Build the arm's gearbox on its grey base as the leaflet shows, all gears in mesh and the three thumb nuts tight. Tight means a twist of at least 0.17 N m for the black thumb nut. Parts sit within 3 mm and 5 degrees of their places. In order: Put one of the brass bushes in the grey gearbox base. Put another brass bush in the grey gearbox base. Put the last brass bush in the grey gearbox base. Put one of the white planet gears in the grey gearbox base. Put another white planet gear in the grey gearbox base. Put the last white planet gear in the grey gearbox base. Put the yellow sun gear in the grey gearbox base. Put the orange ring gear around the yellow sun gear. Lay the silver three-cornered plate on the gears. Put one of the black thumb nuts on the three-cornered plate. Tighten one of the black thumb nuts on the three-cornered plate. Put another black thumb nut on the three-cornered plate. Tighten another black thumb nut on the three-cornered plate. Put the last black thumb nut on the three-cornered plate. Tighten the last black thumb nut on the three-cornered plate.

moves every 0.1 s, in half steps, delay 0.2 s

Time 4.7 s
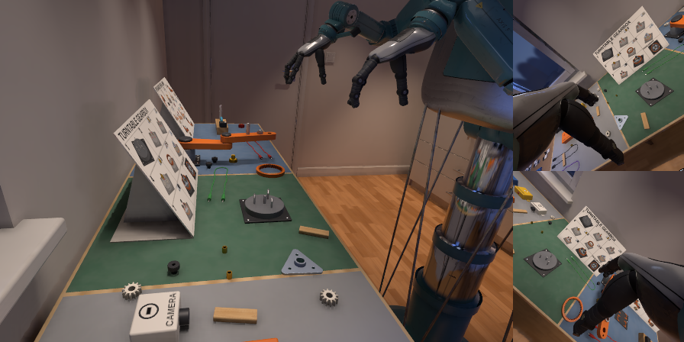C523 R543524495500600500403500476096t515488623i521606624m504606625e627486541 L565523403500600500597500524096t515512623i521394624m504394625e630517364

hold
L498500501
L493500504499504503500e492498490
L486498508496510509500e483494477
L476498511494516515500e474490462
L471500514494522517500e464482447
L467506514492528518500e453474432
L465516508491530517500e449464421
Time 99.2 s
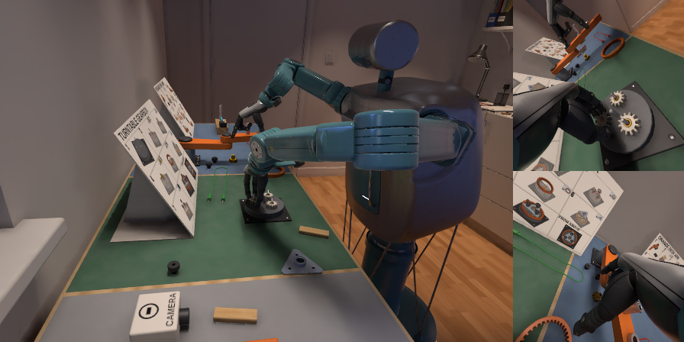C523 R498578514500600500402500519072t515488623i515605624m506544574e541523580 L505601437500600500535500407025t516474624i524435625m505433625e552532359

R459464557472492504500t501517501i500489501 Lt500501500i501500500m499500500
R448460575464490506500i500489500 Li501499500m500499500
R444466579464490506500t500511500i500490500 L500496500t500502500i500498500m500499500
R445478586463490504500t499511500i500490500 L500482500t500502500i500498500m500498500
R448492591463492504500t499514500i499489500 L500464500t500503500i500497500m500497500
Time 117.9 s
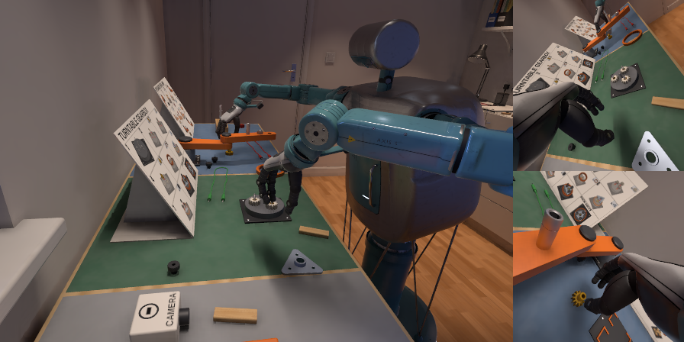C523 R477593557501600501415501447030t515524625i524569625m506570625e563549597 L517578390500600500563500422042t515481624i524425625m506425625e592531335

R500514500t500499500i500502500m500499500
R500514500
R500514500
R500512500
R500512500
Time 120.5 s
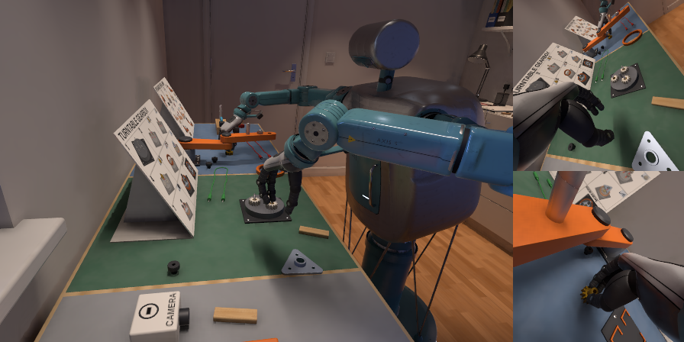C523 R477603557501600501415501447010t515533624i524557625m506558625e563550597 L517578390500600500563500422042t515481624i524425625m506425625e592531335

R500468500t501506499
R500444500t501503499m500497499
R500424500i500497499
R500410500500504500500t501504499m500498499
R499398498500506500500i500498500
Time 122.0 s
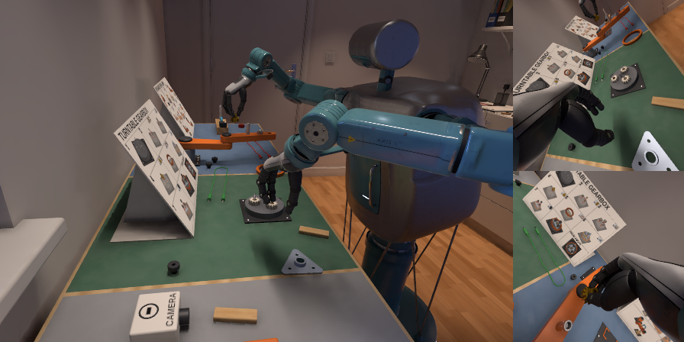C523 R485560530500600501407500463008t515534624i524556626m506558625e549545590 L517578390501600500563500422042t515481624i524425625m506425625e592531335

R532500393500510500500
R532500393500508500500
R531500391499508498500
R531500391497510499500e437480411
R531500391498510501500e449458412
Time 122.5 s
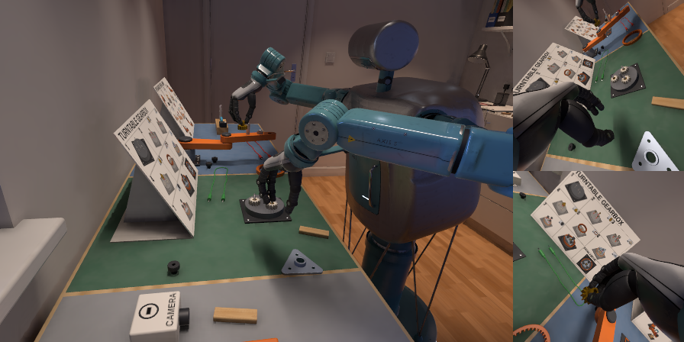C523 R494561502501600501404501471008t516534624i524556625m506558625e532544576 L517578390500600500563500422042t515481624i524425625m506425625e592532335

R532500393500510500500e460438412
R532500393500510500500e471426406
R532500393500510500500e480426402
R532500393500510500500e486438396
R532500393498508501500e495446388
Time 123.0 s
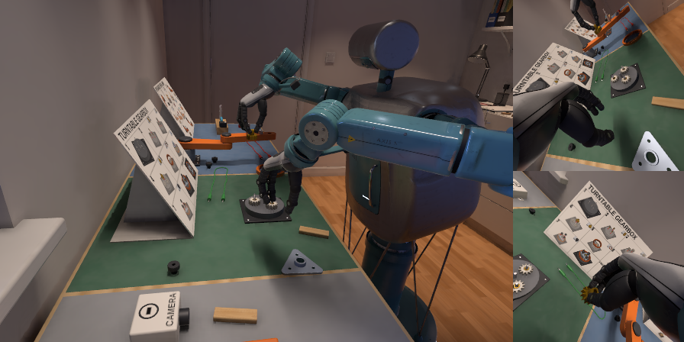C523 R502561473501600501402501480008t516534624i524556625m506558625e519532552 L517578390501600500563500422042t515481624i524425625m506425625e592532335

R532502393497508499500e505450390
R530508394497510499500e515450391
R527530409498512501500e514476398
R520566436500512500500e504514420
R510594465500510500500e494538448
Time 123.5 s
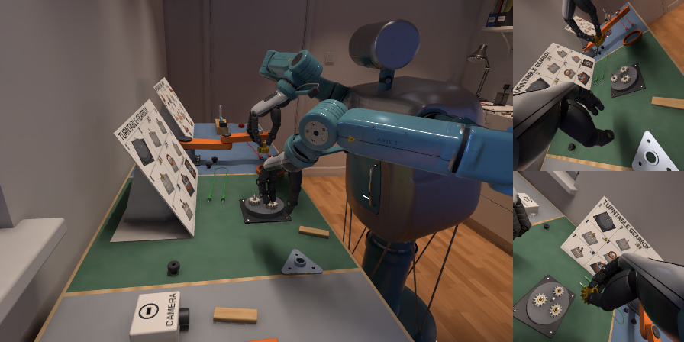C523 R510562446501600500401501489008t516534624i524556625m506558625e519517523 L517578390501600500563500422042t515481624i524425625m506425625e592531335

R504606486498510501500
R503584496498508501500i499497499m500496498
R500544500t501505499i499498500
Rt501504499i499499500m500497499
R501500502
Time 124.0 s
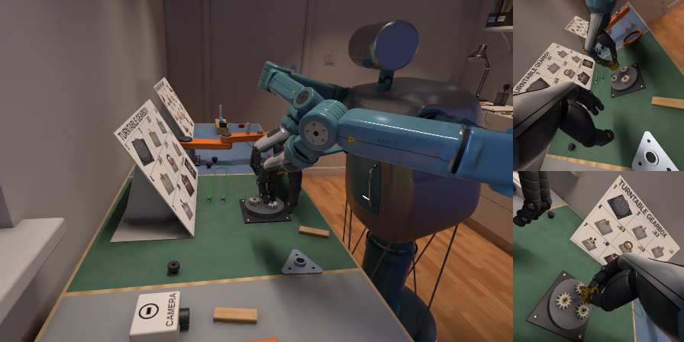C523 R513584439501600500400501498008t516534624i524556625m507558625e518525509 L517578390501600500563500422042t515481624i524425625m506425625e592532335

Rt500504499i500498499
R500502500500502500500i500497499
R499512498500514500500
R499524498500524500500
R499530498500520500500t500505498
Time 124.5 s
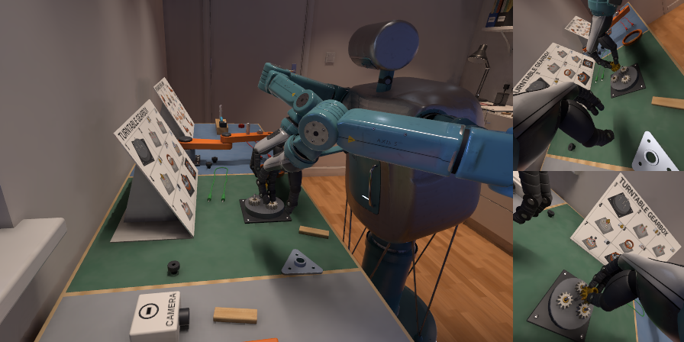C523 R513585439501600500400501500008t516534624i524557625m507558625e518526509 L517578390500600500563500422042t515481624i524425625m506425625e592532335

R499528498501510502500e498526488
R500520500e496530493
R500514500e496524500
R500508500e497516502
Re498506501
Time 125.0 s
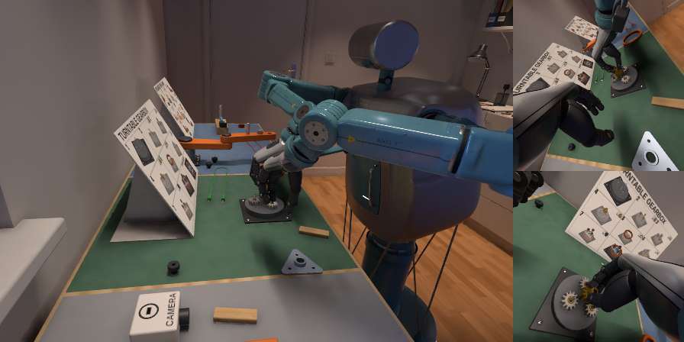C523 R512591439500600500401500512008t516534624i524556625m507558625e518532505 L517578390500600500563500422042t515481624i524425625m506425625e592532335

hold
hold
R500508500
R500514500
R500516500
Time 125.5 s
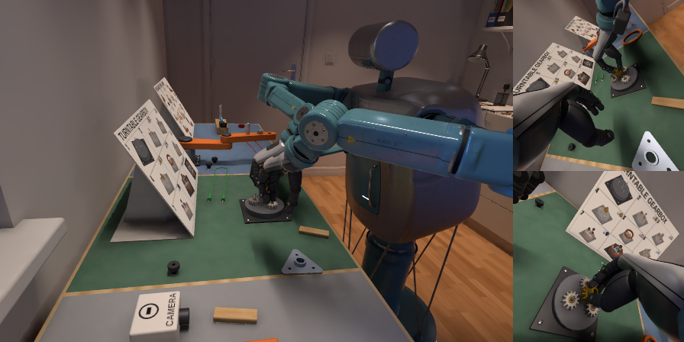C523 R512592439500600500401500511008t516534624i524556625m507558625e518533505 L517578390500600500563500422042t515481624i524425625m506425625e592532335

R500512500e498518501
hold
R500502500
hold
Rt500504499i499498499
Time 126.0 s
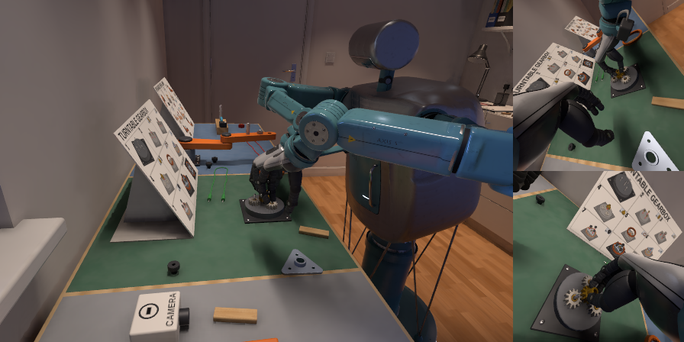C523 R512595439500600500401500511008t516534624i524556625m507558625e517537505 L517578390500600500563500423042t515481624i524425625m506425625e593531335

hold
R500502500500494500500
R500508500500482500500
R501510502500472500500
R501512502499468498500
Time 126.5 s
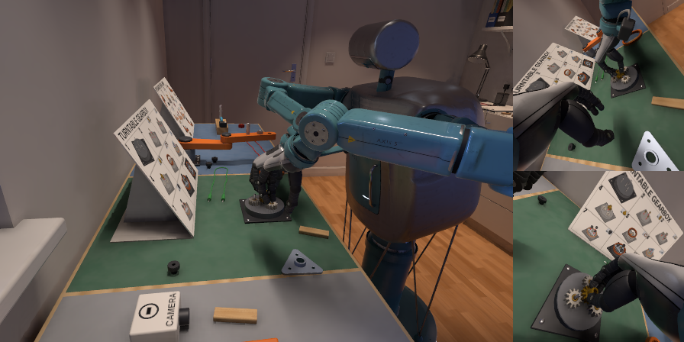C523 R512595438500600500400500508009t516534624i524556625m507558625e517537505 L517578390501600500563500422042t515481624i524425625m506425625e592532335

R500510500499476498500
R500506500500488500500
Rt500506499m499497498
Rt500505499
hold
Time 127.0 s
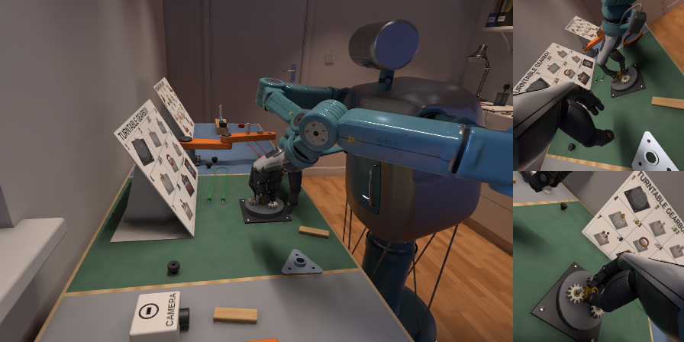C523 R512597438500600500401500489008t516534624i524557625m507558625e516538510 L517578390500600500563500422042t515481624i524425625m506425625e592532335

Rt500503499i500499500m500498499
Rt500501500m500499500
Rt500499500i500501500m500501500
Rt500499500m500502500
Rt500498500i500502500m500502500
Rt500497500i500503500m500503500
Rt500497500i500504500m500503500
Ri500504500m500503500
Ri500504500m500503500
hold
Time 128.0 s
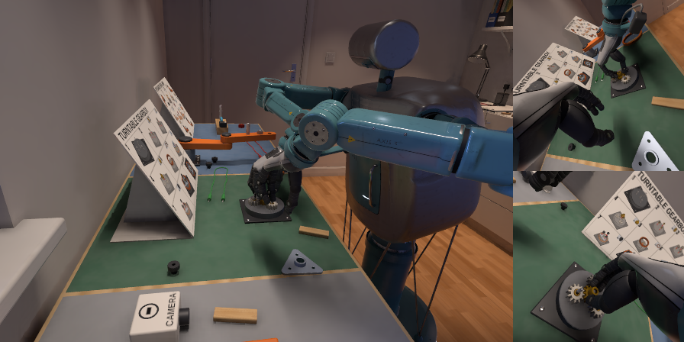C523 R512597438500600500401500489017t516530624i524561625m506562625e516538510 L517578390500600500563500422042t515481624i524425625m506425625e592532335

Rm501502501
hold
R500496500t499500500
R500482500
R500466504500498500500
R499450528500490500500
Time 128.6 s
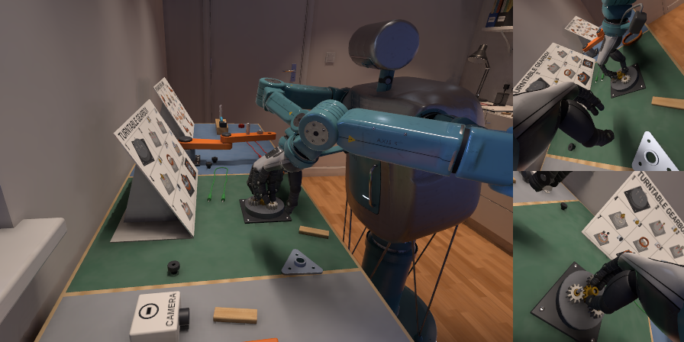C523 R512597438500600500401500489020t516529624i524564625m507565625e516538510 L517578390500600500563500422042t515481624i524425625m506425625e592532335

R498444554500482500500e495462574
R497456584500478500500e498468607
R498474604500476500500e504482631
R499490613501474497500
R497500614501474497500
